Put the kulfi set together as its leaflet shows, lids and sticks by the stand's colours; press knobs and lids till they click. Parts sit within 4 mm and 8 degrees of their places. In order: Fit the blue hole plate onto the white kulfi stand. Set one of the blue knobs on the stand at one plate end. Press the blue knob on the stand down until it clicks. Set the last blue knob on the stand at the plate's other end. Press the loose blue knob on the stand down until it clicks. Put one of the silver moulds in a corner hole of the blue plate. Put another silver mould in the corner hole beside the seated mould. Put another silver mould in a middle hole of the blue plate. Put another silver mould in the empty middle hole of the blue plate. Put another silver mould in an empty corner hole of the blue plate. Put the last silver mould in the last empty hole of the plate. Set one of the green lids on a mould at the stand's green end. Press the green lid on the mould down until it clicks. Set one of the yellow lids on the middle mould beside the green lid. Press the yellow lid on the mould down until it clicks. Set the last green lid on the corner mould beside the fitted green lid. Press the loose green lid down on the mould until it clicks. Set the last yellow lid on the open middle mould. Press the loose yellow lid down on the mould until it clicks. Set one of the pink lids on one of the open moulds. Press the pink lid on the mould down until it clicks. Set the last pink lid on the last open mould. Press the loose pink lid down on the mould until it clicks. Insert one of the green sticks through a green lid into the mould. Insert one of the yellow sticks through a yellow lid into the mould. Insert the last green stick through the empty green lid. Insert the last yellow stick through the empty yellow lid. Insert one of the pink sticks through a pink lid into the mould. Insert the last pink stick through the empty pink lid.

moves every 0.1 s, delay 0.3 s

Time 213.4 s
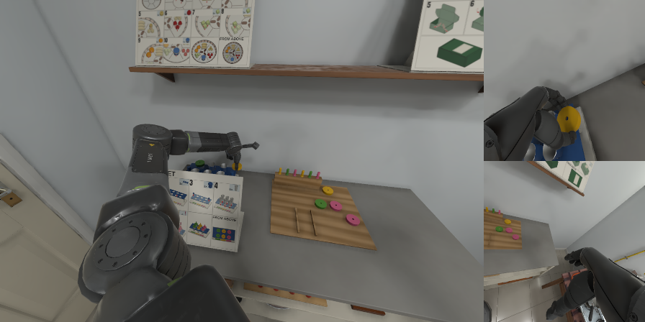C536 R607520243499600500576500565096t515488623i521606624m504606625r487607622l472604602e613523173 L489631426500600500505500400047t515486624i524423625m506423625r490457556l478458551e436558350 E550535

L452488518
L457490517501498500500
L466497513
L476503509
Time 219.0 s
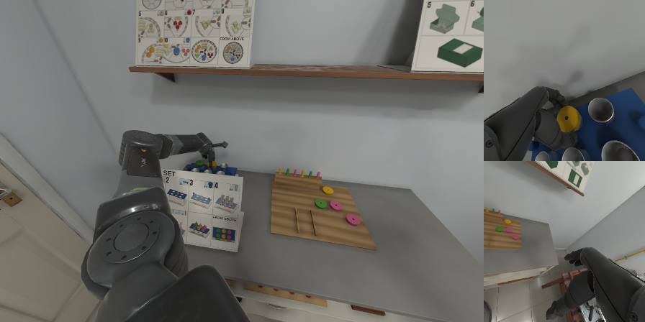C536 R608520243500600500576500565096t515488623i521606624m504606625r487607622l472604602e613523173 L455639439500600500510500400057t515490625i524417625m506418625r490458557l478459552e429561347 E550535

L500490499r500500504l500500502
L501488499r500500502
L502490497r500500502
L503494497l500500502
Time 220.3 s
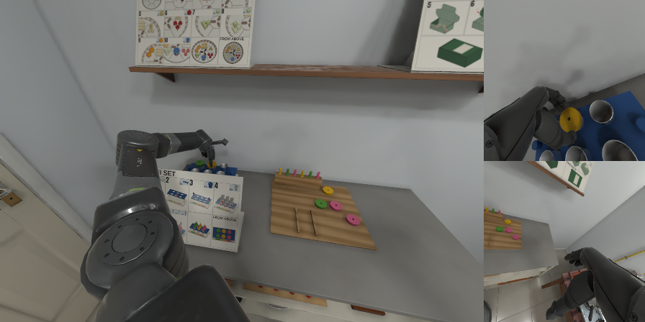C536 R608520243500600500576500565096t515488623i521606624m504606625r487607622l472604602e613523173 L456635438500600500510500400043t515483625i524424626m506425626r490459566l479461559e427560346 E550535

Lt500498499i499503499m500502499
Lt501493498i499505499m500504499r500500498l500500499
L501501499t500499500i499500500m500501500r500501500l500500501
L501503499i500499501
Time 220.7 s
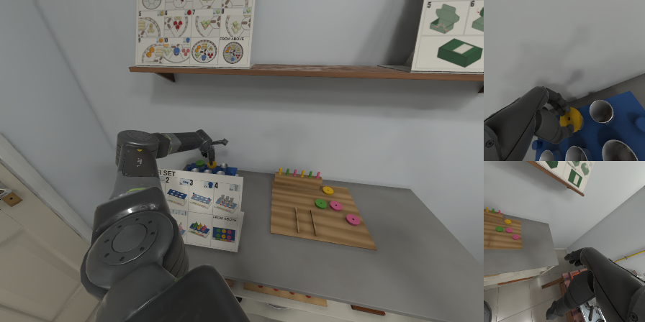C536 R608520243500600500576500565096t515488623i521606624m504606625r487607622l472604602e613523173 L456635438500600500510500400023t515472625i524435626m506435626r490459566l479461559e427560346 E550535

L500506499r500500501l500500501
L500509499m500499500
L500511498
L500514499i501498500
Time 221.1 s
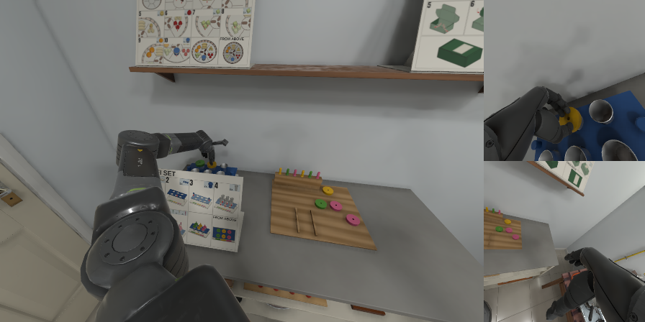C536 R608520243500600500576500565096t515488623i521606624m504606625r487607622l472604602e614523173 L456636438500600500510500400018t515470624i523437625m506437625r490460566l479461560e428560346 E550535

L499515499
hold
hold
Lm501499501
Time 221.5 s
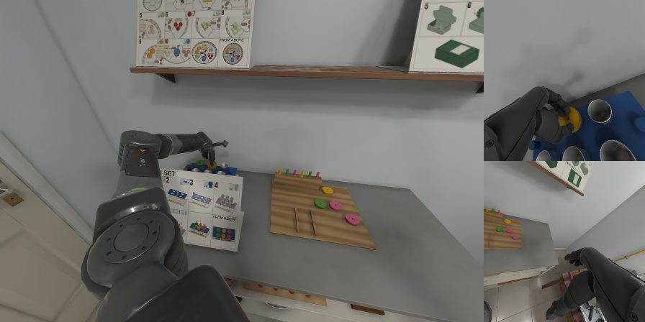C536 R607520243500600501576500565096t515488623i521606624m504606625r487607622l472604602e613523175 L456637440501600502510501400019t515471624i523437625m506436625r490460566l479461560e428561348 E550535

Lm501499502
L499507500t500502501i500495501m500497502
L499494500t500503501m500496502
L505480496t500509500i500490500m500491501
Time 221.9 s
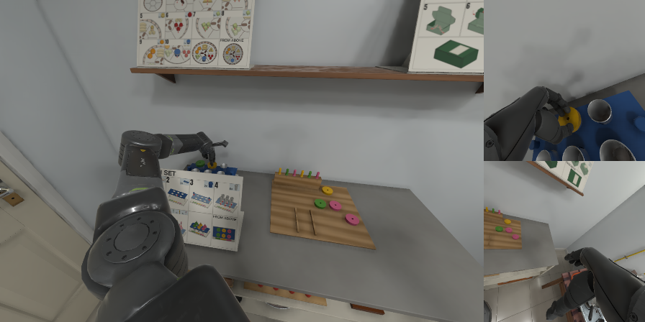C536 R607520243500600501576500565096t515488623i521606624m504606625r487607622l472604602e613523175 L456637440501600501510501400019t515471624i524437625m506436624r490460566l479461560e429561348 E550535

L514466488t500513500i500488500m500487500
L527466476t500515500i500487500m500486499
L538479466t500514500i500488500m500487499
L545493461
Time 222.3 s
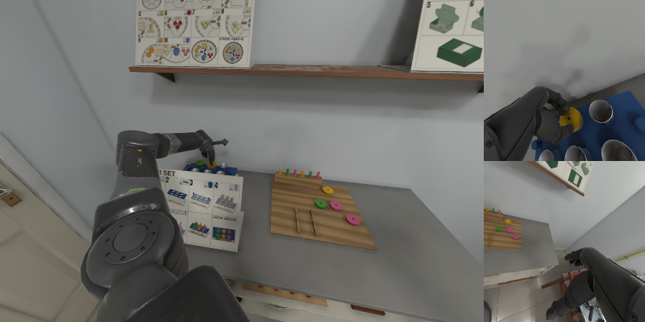C536 R607520243500600500576500565096t515488623i521606624m504606625r487607622l472604602e614523172 L457633437500600500510500400032t515476625i524429625m507429626r490460566l479461560e425559344 E550535

L546499461499501500500
L547501462
L547500461
L545500462
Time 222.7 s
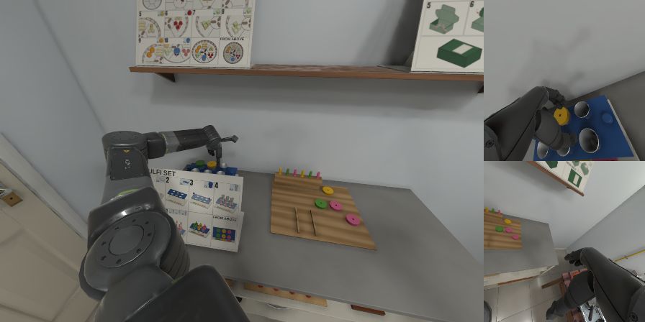C536 R608520243499600500576500565096t515488623i521606624m504606625r487607622l472604602e614523173 L470626427500600501510501400061t515491625i524415626m507415625r490460566l479461560e422559343 E550535

Re500500500 L541499465e515496509
L534498471
L524498479
L514500487
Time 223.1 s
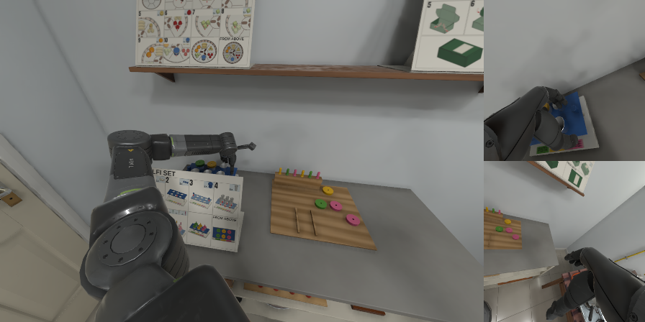C536 R607520243500600500576500565096t515488623i521606624m504606625r487607622l472604602e613523173 L488626411500600500509500400063t515492625i524414625m507414625r490460566l479461560e425559345 E550535

L506500494
L502499498
hold
hold
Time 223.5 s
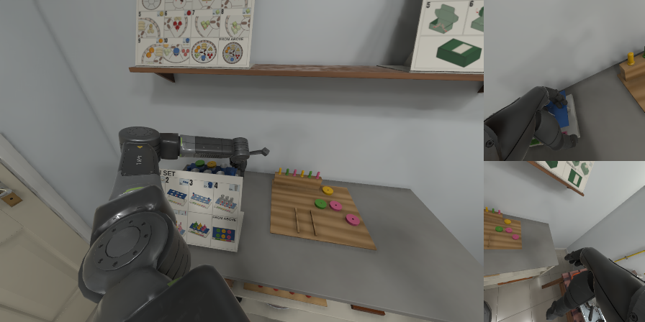C536 R607520243500600500576500565096t515488623i521606624m504606625r487607622l472604602e613523173 L499626403500600500509500400063t515492625i524414625m507414625r490460566l479461560e430558348 E550535

B501500499
B506495491
B515486475
B526476458
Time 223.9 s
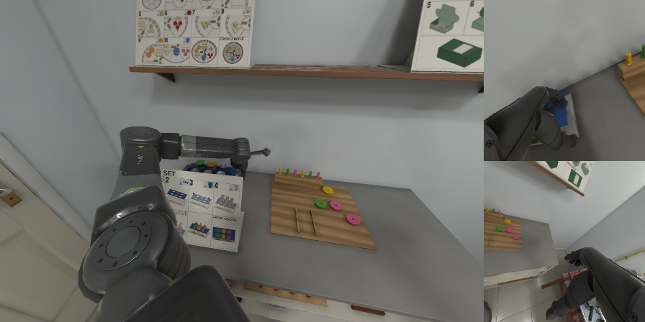C536 R607520243500600500576500565096t515488623i521606624m504606625r487607622l472604602e613523173 L499626402500600500509500400063t515492625i524414625m507414625r490460566l479461560e430558348 E550535

B535468444
B541463435
B542462433
B540463435
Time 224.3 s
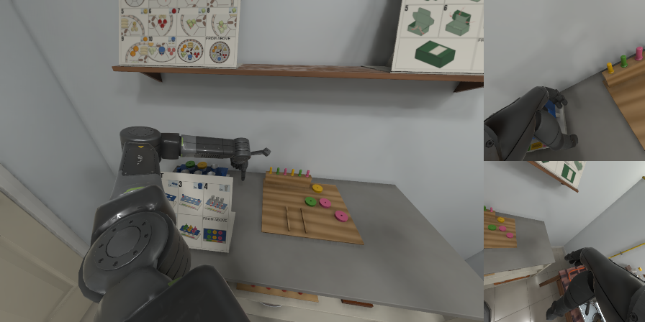C536 R608519243501600500576499565096t515488623i521606624m504606625r487607622l472604602e617524172 L501626402501600500509500400063t515492625i524414625m507414625r490460566l479461560e434558348 E550535

B533468445
B525476458
B515486474
hold
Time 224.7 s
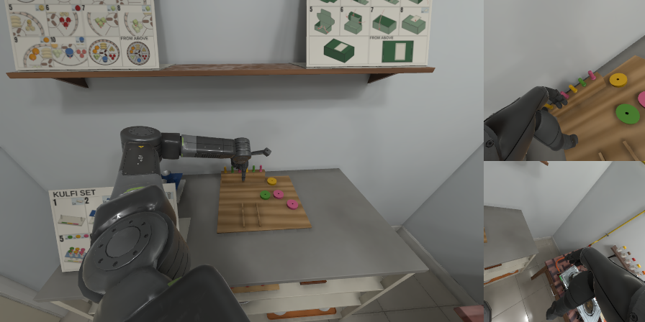C536 R608521243499600500576501565096t515488623i521606624m504606625r487607622l472604602e611524172 L499626402499600500509500400063t515492625i524414625m507414625r490460566l479461560e429558347 E550535

hold
hold
hold
hold
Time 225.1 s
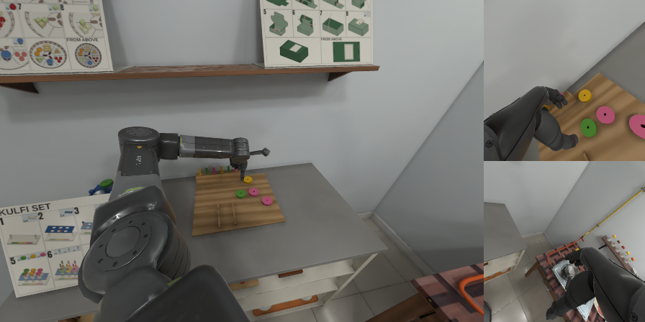C536 R606520243499600501576500565096t515488623i521606624m504606625r487607622l472604602e611523174 L498626402499600500509500400063t515492625i524414625m507414625r490460566l479461560e427558348 E550535

hold
hold
hold
hold
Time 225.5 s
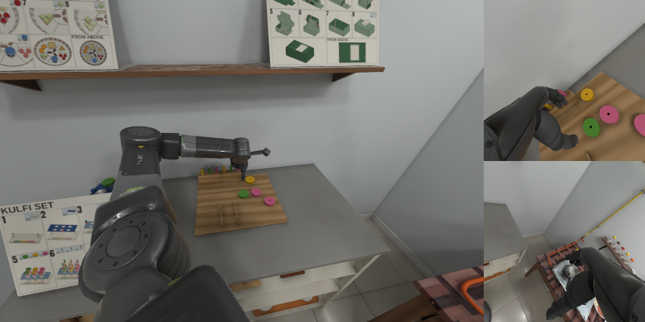C536 R608520243500600500576500565096t515488623i521606624m504606625r487607622l472604602e614523173 L500626402500600500509500400063t515492625i524414625m507414625r490460566l479461560e431558348 E550535

hold
L500511499
L501524498
L501535498
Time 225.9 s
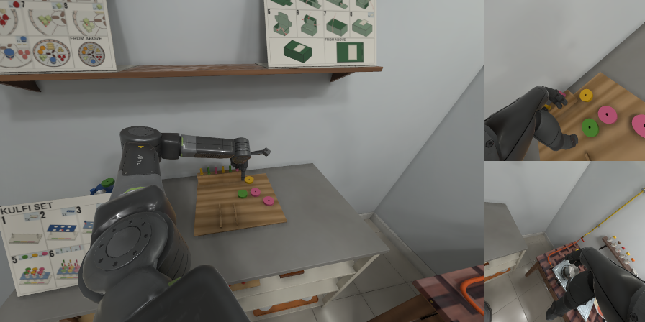C536 R607520243500600500576500565096t515488623i521606624m504606625r487607622l472604602e613523173 L499626402500600500509500400063t515492625i524414625m507414625r490460566l479461560e430558348 E550535

L500537499
L500533499
L500525499
L501516499
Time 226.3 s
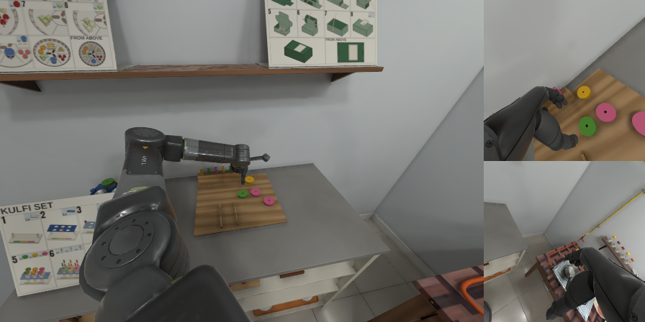C536 R607520243500600500576500565096t515488623i521606624m504606625r487607622l472604602e613523173 L499634402500600500509500400063t515492625i524414625m507414625r490460566l479461560e432559349 E550535

L500509498
L500505499
L500503499
hold
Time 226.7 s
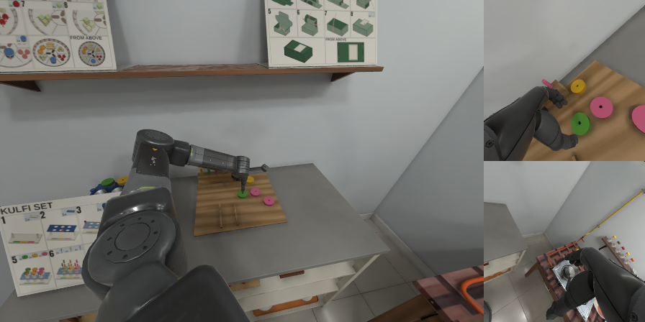C536 R607520243500600500576500565096t515488623i521606624m504606625r487607622l472604602e613523173 L500646402500600500509500400063t515492625i524414625m507414625r490460566l479461560e436562350 E550535

L500500499
hold
hold
hold
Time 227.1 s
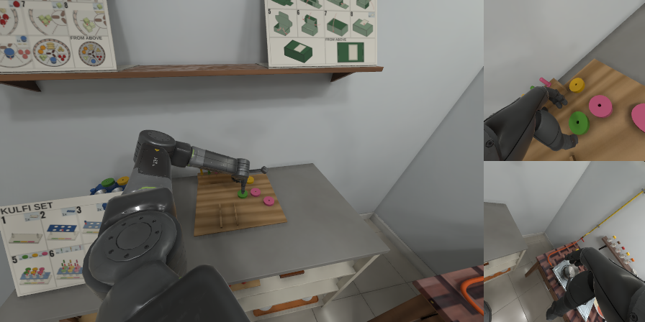C536 R607520243500600500576500565096t515488623i521606624m504606625r487607622l472604602e613523173 L499648402500600500509500400063t515492625i524414625m507414625r490460566l479461560e437562351 E550535

L501508498
L502517498
L502523498e511504504
L501523499t500497500i500503500m500503500
L501519499t500495500i500505500m500505500
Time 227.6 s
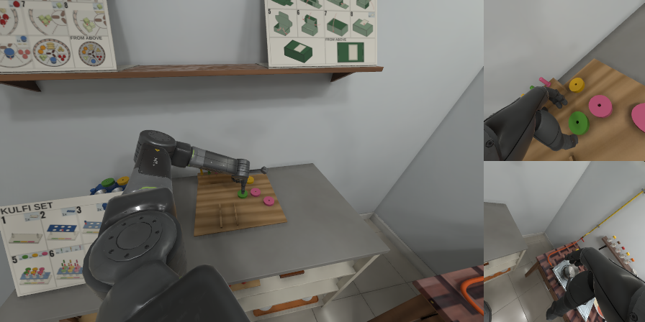C536 R607520243500600500576500565096t515488623i521606624m504606625r487607622l472604602e613523173 L500649402500600500509500400063t515492625i524414625m507414625r490460566l479461560e437563351 E550535

L500514499t500495500m500505500
L500507499t500496500i500505500m500505500
Lt500496500i500505500m500505500
Lt500496500m500504500
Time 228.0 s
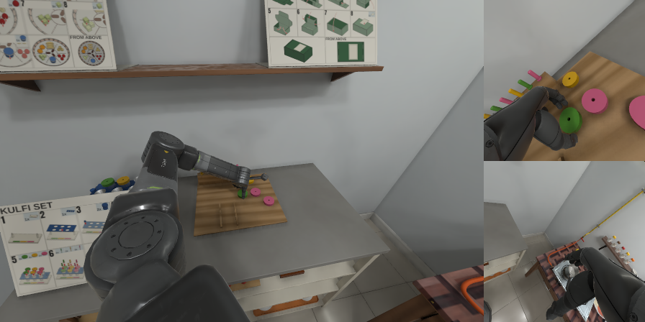C536 R607520243500600500576500565096t515488623i521606624m504606625r487607622l472604602e613523173 L500658402500600500509500400058t515490625i524417625m507416625r490460566l479461560e442565352 E550535

Lt500495500
Lt501481497i499508499m500507498r500500498l500500498
Lt502470493i499514497m499513496r500500497
Lt502473494m499512497r500500497l501500497
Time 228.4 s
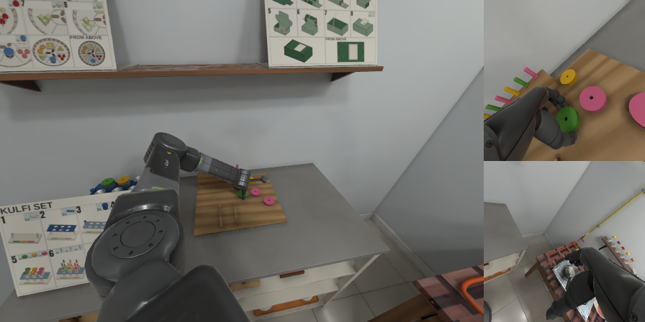C536 R607520243500600500576500565096t515488623i521606624m504606625r487607622l472604602e613523173 L500661402500600500509500400050t515487625i524422626m506422625r490460566l479461560e443566353 E550535

L499491499t501481496i499510498m500509497r500500497
L497479499t501485497i498508499m500507498r500500497l501499497
L485471497500497500500t501488498i499506499m500506499r500500497
L468472495500492500500t501489499m500505500r500500497l500500498
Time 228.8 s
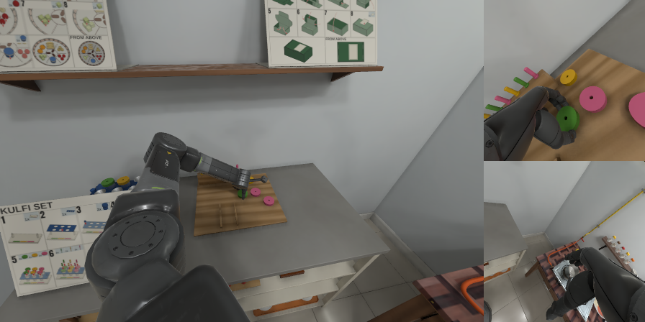C536 R607520243500600500576500565096t515488623i521606624m504606625r487607622l472604602e613523173 L500661402500600500509500400046t515484624i524423625m506422625r490460563l479461557e443566353 E550535

L452478494500488500500t500490499i499505500m501504500r500500497l500500498
L444484494500486499500l500500498
L442488493500486500500m500504499r500499498l500499498
L441490492500486500500
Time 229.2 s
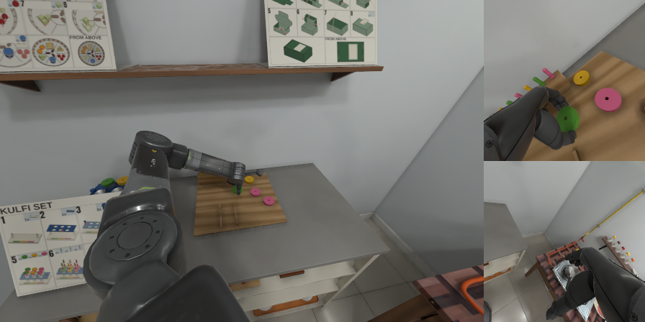C536 R607520243499600500576500565096t515488623i521606624m504606625r487607622l472604602e613523173 L488650400500600500519500402048t515485624i524422625m506422625r491460559l479460554e430562347 E550535

L443489493500486500500
L443489494500486500500t501491499r499499499l500499499
Re500499500 L442489493499486501500e469497470
L442489493500486501500
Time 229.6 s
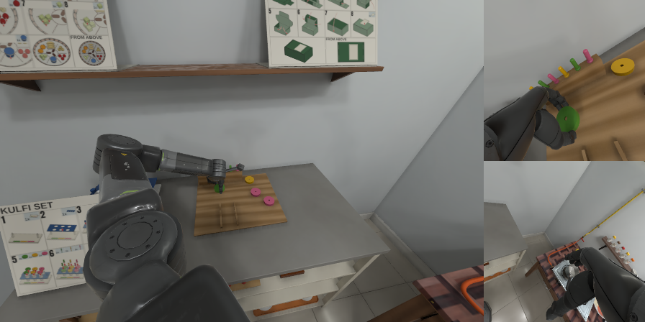C536 R607520243500600500576500565096t515488623i521606624m504606625r487607622l472604602e614523173 L468646398501600500535500406048t515485624i523422626m506422625r491459557l479459552e418560340 E550535

L443489493500486500500t500490499r500498499
L441490493500485500500
L443489493500486500500
L443489494500486501500e483498473
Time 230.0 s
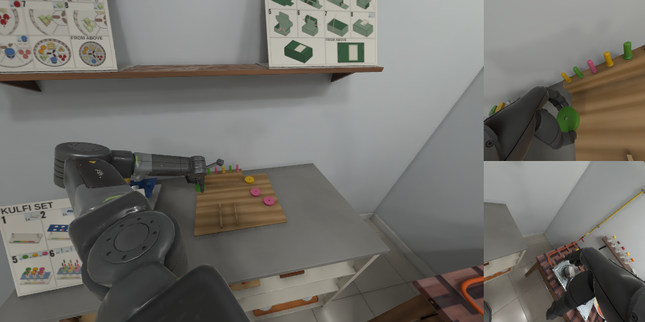C536 R607520243500600500576500565096t515488623i521606624m504606625r487607622l472604602e614523173 L444642395500600500553500415048t515485624i523422626m506422625r490458556l478458551e406559328 E550535

L443489494500486501500e486499475
L442489494500486500500e487500475
L443489493500486500500
L444489494500486501500
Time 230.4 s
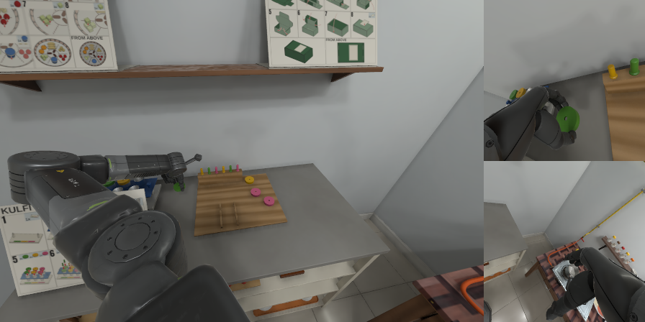C536 R608520243500600500576500565096t515488623i521606624m504606625r487607622l472604602e614523173 L420638392500600500569500428048t515485624i523422626m506422625r490457556l478458551e398557316 E550535

L444489494500486501500
L444489494500486500500
L442489493500486500500
L443488494500486501500e497503492
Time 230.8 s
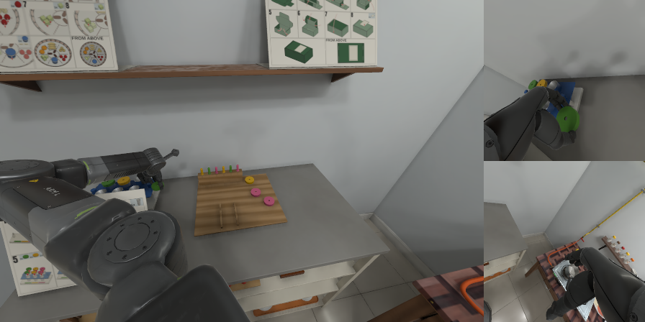C536 R608520243500600500576500565096t515488623i521606624m504606625r487607622l472604602e614523173 L397634390500600500582500443048t515485624i523422626m506422625r490457556l478458551e393556306 E550535

L444488494500486501500e499502497
L444489494500486501500e500504501
L443489494500486501500e502502505
L443488494500485501500e504503509
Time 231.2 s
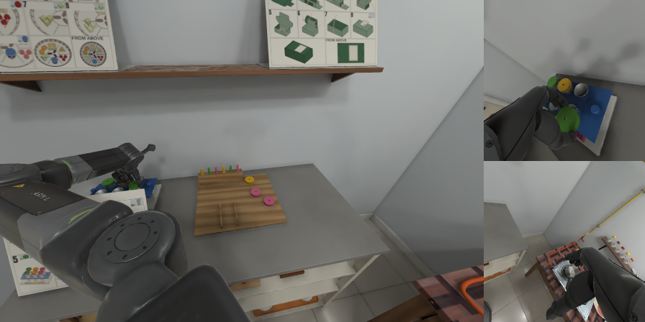C536 R608520243500600500576500565096t515488623i521606624m504606625r487607622l472604602e614524173 L373630387500600500592499460048t515485624i523422626m506422625r490457556l478458551e392556302 E550535

L447490494500486501500
L451492494500486501500
L461497496500489501500
L474503497501494501500
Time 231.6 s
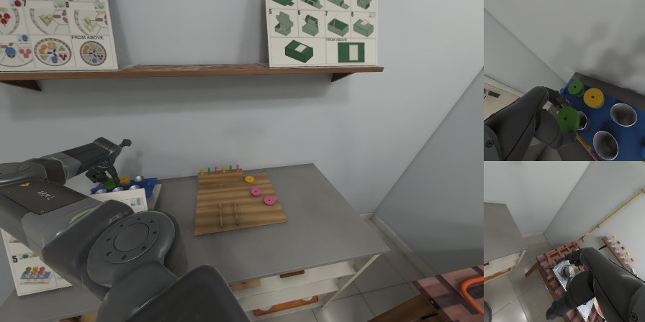C536 R608520243500600500576500565096t515488623i521606624m504606625r487607622l472604602e614523174 L349626384500600500598500479048t515485624i523422626m506422625r490457556l478458551e392556304 E550535

L486507499
L496508499
L501506500
L502504500
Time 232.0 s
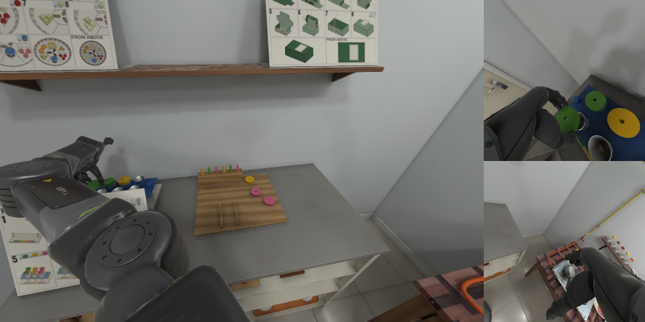C536 R608519243500600500576500565096t515488623i521606624m504606625r487607622l472604602e614523173 L335626382501600500600500492048t515485624i523422626m506422625r490457556l478458551e395560311 E550535

L502502500
L502501500
hold
hold
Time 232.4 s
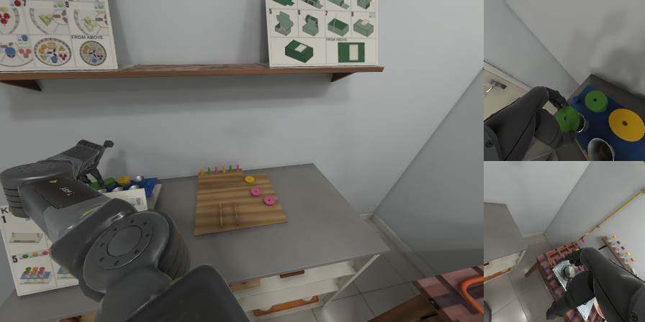C536 R608519243500600500576500565096t515488623i521606624m504606625r487607622l472604602e614523173 L334629382500600501600500492048t515485624i523422626m506422625r490457556l478458551e396562312 E550535

hold
hold
hold
L503498500
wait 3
L503501500500499503500
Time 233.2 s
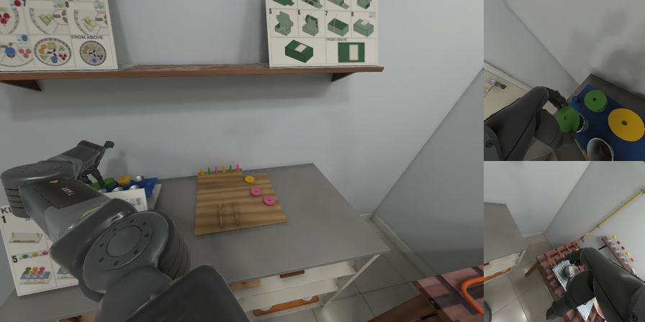C536 R608519243500600500576500565096t515488623i521606624m504606625r487607622l472604602e614523173 L334630383500600500600500492048t515485624i523422626m506422625r490457556l478458551e396562312 E550535

L504504500500500506500
L505506500500500508500
L505507500501500508500
L505507501501500508500
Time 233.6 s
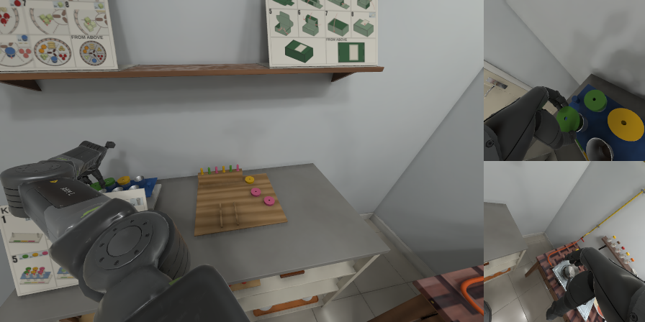C536 R608519243500600500576500565096t515488623i521606624m504606625r487607622l472604602e614523173 L334630383497600500600503492048t515485624i523422626m506422625r490457556l478458551e396562312 E550535

L505507500501500508500
L505506500501500507500
L504505500500500506500
L503504500
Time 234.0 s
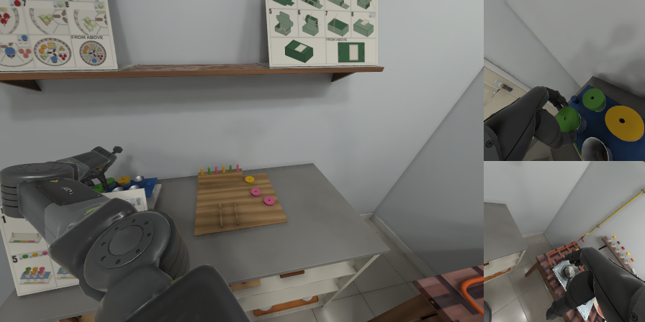C536 R608519243500600500576500565096t515488623i521606624m504606625r487607622l472604602e614523173 L335634383486599501599514492048t515485624i523422626m506422625r490457556l478458551e396562311 E550535

L502504500
L499502500
L496500500
L496499500500500495500
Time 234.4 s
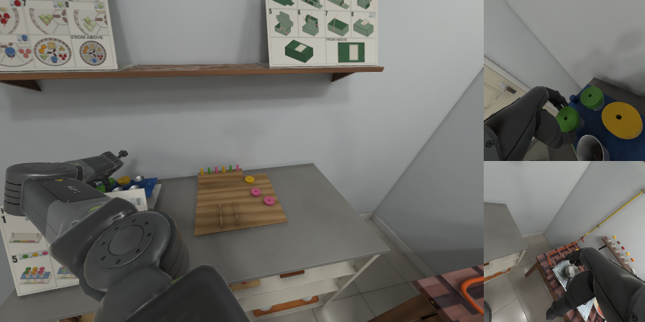C536 R608519243500600500576500565096t515488623i521606624m504606625r487607622l472604602e614523173 L336636383480598501598520492048t515485624i523422626m506422625r490457556l478458551e396562312 E550535

L497500500500500489500
L497501500499500486500
L498501500499500486500
L501502501499500491500
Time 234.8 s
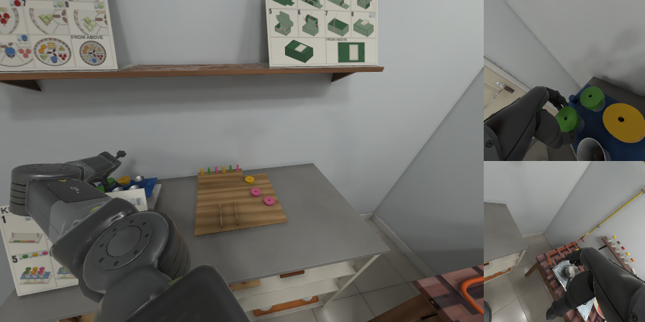C536 R608519243500600500576500565096t515488623i521606624m504606625r487607622l472604602e614523173 L334637383484599501598516492048t515485624i523422626m506422625r490457556l478458551e397563313 E550535

L503502500
L504501500
hold
hold
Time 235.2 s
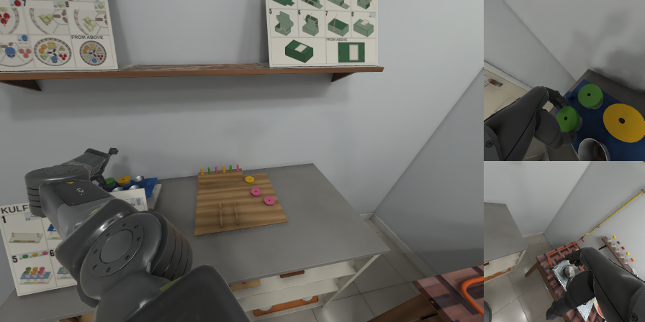C536 R608519243500600500576500565096t515488623i521606624m504606625r487607622l472604602e614523173 L334639383500600500600500492048t515485624i523422626m506422625r490457556l478458551e399567316 E550535

hold
hold
Lt500495499i500503499m500503499
Lt500499500i500500501m500501500
Lt500501500i500499500m500499500
